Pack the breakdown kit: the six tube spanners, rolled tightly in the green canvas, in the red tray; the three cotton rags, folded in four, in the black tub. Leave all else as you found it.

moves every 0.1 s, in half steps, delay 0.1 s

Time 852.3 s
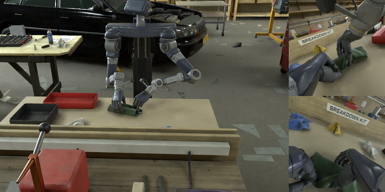C525 R463733673527595484468493406058t513500624i521573625m504574626r487574622l472577610e434723772 L481733682452587490546534582000t514460625i517448626m506455563r490457556l478458551e591698738

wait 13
R500494503501500499500
R502488504506502497500
R502484504508502497500
R503480503510500495500
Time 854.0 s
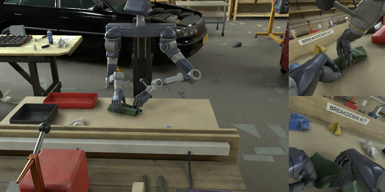C525 R464731673528595486467496406057t513501625i521573625m504574626r487573622l472577610e433722769 L481733682452587490546534582000t514460625i517448626m506455563r490457556l478458551e591698738

R503476500513500495500
R503476500515500495500
R503478500517500496500
R501480501514500497500
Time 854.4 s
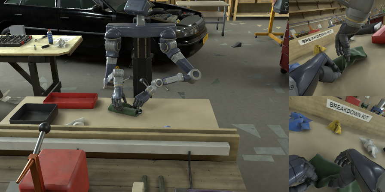C525 R464727674531595496467507406056t513502625i521573625m504573626r487573622l472577610e430720759 L481733682452587490546534582000t514460625i517448626m506455563r490457556l478458551e591698738

R501486501510500498500
hold
hold
hold
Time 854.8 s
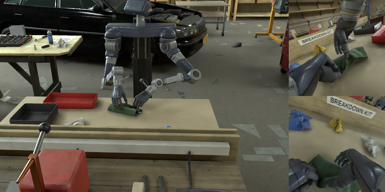C525 R465724674532595502467513407056t513502625i521573625m504573626r487573622l472577610e429718755 L481733682452587490546534582000t514460625i517448626m506455563r490457556l478458551e591698738

R502492504503500500500
R502486507504500498500
R502484507504498498500
R503486506504498498500
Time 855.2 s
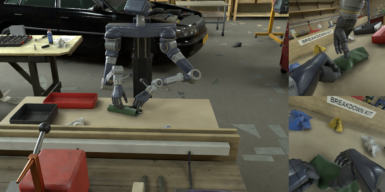C525 R465723674532595504467515407056t513502625i521573625m504573626r487573622l472577610e428718753 L481733682452587490546534582000t514460625i517448626m506455563r490457556l478458551e591698738

R503490506504500498500
hold
hold
R499500501
